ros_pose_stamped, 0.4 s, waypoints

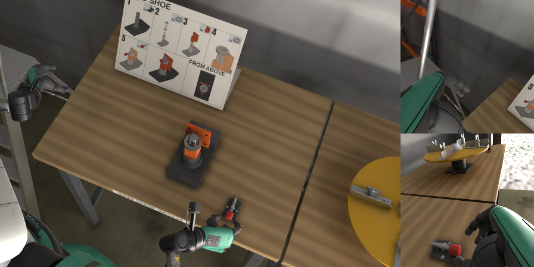R 453 -339 64, 68 16 -71, 23 -97 0, 24, tips 15 19 124, 15 74 125, 6 43 74, -10 40 66, -21 39 59. L 478 302 201, 67 -18 -72, -26 -97 0, 75, tips 15 -2 125, 23 -92 126, 6 -92 126, -10 -40 66, -21 -39 59. Base. Camera 48 -449 1344, 41 23 -88, 57 -82 5
right_pose: {position: {x: 0.4526, y: -0.3394, z: 0.0641}, orientation: {x: -0.919, y: -0.108, z: -0.378, w: 0.044}}
right_gripper: {position: 0.0243}
right_thumb: {thumb_x: 0.0147, thumb_y: 0.0194, thumb_z: 0.1239}
right_index: {index_x: 0.0148, index_y: 0.0742, index_z: 0.1251}
right_middle: {middle_x: 0.0063, middle_y: 0.0431, middle_z: 0.0743}
right_ring: {ring_x: -0.0100, ring_y: 0.0401, ring_z: 0.0664}
right_little: {little_x: -0.0214, little_y: 0.0394, little_z: 0.0592}
left_pose: {position: {x: 0.4782, y: 0.3023, z: 0.2010}, orientation: {x: 0.918, y: -0.120, z: 0.374, w: 0.050}}
left_gripper: {position: 0.0752}
left_thumb: {thumb_x: 0.0152, thumb_y: -0.0017, thumb_z: 0.1245}
left_index: {index_x: 0.0234, index_y: -0.0921, index_z: 0.1257}
left_middle: {middle_x: 0.0062, middle_y: -0.0917, middle_z: 0.1256}
left_ring: {ring_x: -0.0102, ring_y: -0.0400, ring_z: 0.0660}
left_little: {little_x: -0.0213, little_y: -0.0395, little_z: 0.0591}
base: {forward: 0.0000, left: 0.0000, turn_left: 0.000}

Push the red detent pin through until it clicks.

right_pose: {position: {x: 0.4634, y: -0.3373, z: 0.0497}, orientation: {x: -0.920, y: -0.098, z: -0.377, w: 0.042}}
right_gripper: {position: 0.0237}
right_thumb: {thumb_x: 0.0146, thumb_y: 0.0207, thumb_z: 0.1240}
right_index: {index_x: 0.0147, index_y: 0.0732, index_z: 0.1251}
right_middle: {middle_x: 0.0062, middle_y: 0.0432, middle_z: 0.0739}
right_ring: {ring_x: -0.0099, ring_y: 0.0397, ring_z: 0.0657}
right_little: {little_x: -0.0211, little_y: 0.0394, little_z: 0.0590}
left_pose: {position: {x: 0.4778, y: 0.3021, z: 0.2012}, orientation: {x: 0.918, y: -0.120, z: 0.374, w: 0.050}}
left_gripper: {position: 0.0750}
left_thumb: {thumb_x: 0.0150, thumb_y: -0.0021, thumb_z: 0.1245}
left_index: {index_x: 0.0234, index_y: -0.0919, index_z: 0.1257}
left_middle: {middle_x: 0.0062, middle_y: -0.0916, middle_z: 0.1256}
left_ring: {ring_x: -0.0104, ring_y: -0.0402, ring_z: 0.0655}
left_little: {little_x: -0.0216, little_y: -0.0395, little_z: 0.0584}
